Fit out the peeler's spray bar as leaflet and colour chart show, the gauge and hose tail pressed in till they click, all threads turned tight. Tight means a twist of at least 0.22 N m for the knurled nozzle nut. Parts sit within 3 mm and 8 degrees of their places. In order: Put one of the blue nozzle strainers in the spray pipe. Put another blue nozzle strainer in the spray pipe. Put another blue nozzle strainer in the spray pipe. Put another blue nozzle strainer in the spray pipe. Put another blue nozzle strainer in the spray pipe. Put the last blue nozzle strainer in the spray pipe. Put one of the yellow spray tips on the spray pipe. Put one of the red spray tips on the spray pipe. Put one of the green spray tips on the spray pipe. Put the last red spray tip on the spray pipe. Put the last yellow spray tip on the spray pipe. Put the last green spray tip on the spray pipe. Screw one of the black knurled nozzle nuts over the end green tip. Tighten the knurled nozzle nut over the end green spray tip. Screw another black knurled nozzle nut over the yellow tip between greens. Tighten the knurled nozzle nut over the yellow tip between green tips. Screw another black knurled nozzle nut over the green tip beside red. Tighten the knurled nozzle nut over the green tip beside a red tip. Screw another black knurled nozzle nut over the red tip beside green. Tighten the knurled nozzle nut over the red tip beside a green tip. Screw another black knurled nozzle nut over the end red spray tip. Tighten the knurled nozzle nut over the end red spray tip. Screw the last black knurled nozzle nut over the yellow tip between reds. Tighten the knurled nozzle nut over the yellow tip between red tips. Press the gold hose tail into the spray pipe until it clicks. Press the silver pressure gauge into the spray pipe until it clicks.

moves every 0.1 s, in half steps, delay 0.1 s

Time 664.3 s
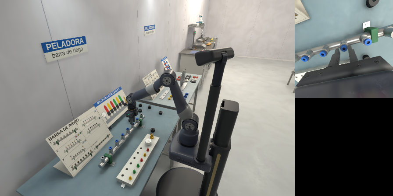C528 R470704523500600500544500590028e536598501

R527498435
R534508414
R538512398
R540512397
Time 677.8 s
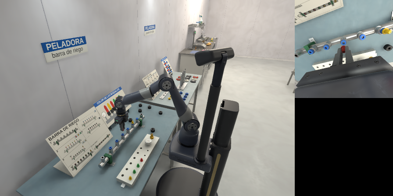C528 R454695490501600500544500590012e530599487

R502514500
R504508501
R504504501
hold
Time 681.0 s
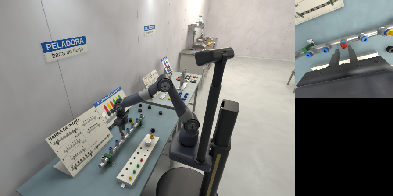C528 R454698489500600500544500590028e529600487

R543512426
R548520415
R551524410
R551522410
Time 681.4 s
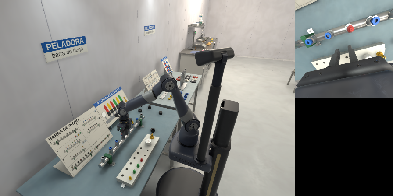C528 R462700474500600501544499590028e534598481

R552522406
R552524406
R552524408
R551522410
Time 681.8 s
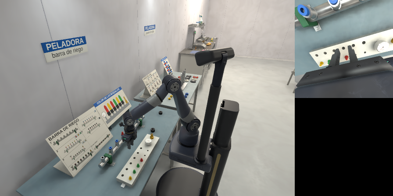C528 R472705454500600501544499590028e537597473

R550522416
R539524434498500500500
R528526453
R515526475
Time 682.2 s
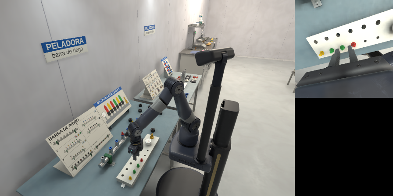C528 R483711434500600501544499590028e539598464

R506522493
R502516500
R501510502
hold
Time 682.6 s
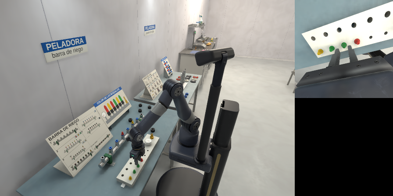C528 R484716432500600500544500590028e537599462

R500500502
hold
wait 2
R501512502
R501524502
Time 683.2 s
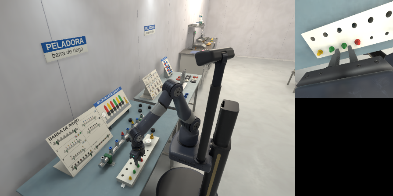C528 R484717432500600500544500590028e536600462

R502528500
R502524500
R501516502
R501508502
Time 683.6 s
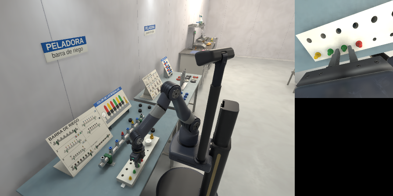C528 R484722432500600500544500590028e534602461

R502504500
hold
hold
R500498502500500500481
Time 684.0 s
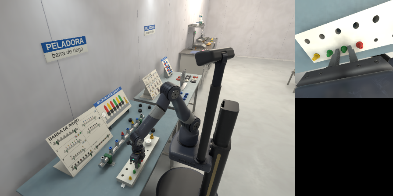C528 R484723432500600500544500590028e533602460

hold
hold
hold
R502494500
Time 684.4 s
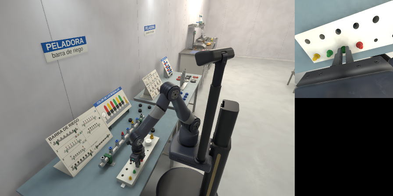C528 R484723432500600500544500590012e533602460

R501476502500500500496
R501454504
R498430516
R492414533
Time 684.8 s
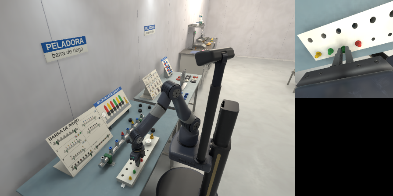C528 R484718433500600500544500590012e536600462

R483418558
R476436579
R472458594
R470474604
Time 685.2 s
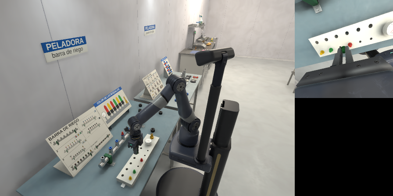C528 R480701446500600500544500590012e544594474

R470484604
R469486608
R469486608
R470486604
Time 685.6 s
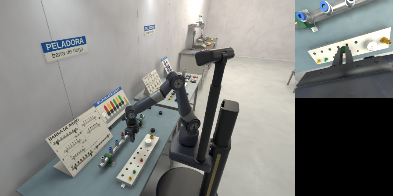C528 R474698466501600500544500590012e543593480

R470486604
R469486606
R469486606
R471488598
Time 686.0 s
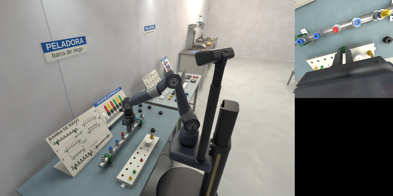C528 R466694491501600499544500590012e539595489

R478496581
R486506556501500502500
R493516529
R498518510
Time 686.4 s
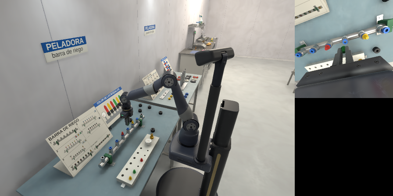C528 R462694506500600500544500590012e535597494

R501516502
R502510500
R502504500
hold
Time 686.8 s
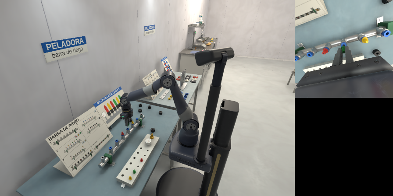C528 R461698507500600500544500590012e534598494

hold
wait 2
R502508500
R502518500
R502524500
